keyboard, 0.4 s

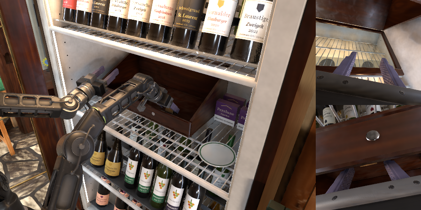R 60 570 961, 44 72 54, -78 0 63, 72. L -204 386 953, 40 -17 90, -91 0 41, 59. Camera 1808, 1 50 87, 100 -1 0

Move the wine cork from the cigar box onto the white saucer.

R> d2 f8 w3
